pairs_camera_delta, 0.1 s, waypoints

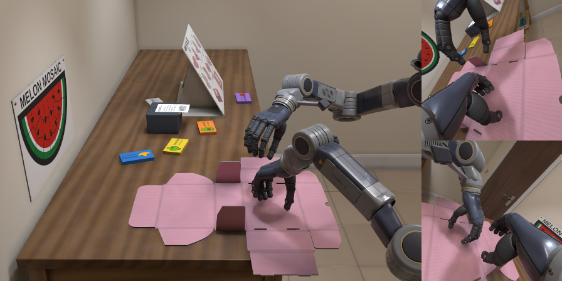R 144 34 1261, -27 96 3, -52 -12 -85, 52, tips 15 13 124, 21 80 125, 4 80 125, -12 81 122, -27 83 109. L 169 149 1217, 2 91 42, 59 33 -74, 52, tips 15 -13 125, 21 -80 125, 4 -81 125, -12 -81 122, -28 -83 110. Base. Camera 1464, -1 -91 -42

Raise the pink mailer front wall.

R: position x=+66 y=+4 z=-8 rotation rx=-3.2 ry=+4.2 rz=+3.9 grip=+1 thumb thumb_x=+0 thumb_y=+0 thumb_z=+0 index index_x=+0 index_y=+0 index_z=+0 ring ring_x=+0 ring_y=+0 ring_z=+0 | L: position x=-14 y=+3 z=-10 rotation rx=+0.3 ry=+11.3 rz=+5.5 thumb thumb_x=+0 thumb_y=+0 thumb_z=+0 index index_x=+0 index_y=+0 index_z=+0 middle middle_x=+0 middle_y=+0 middle_z=+0 ring ring_x=+0 ring_y=+0 ring_z=+0 little little_x=+0 little_y=+0 little_z=+0 | base forward=+1 left=+0 turn_left=+0.0
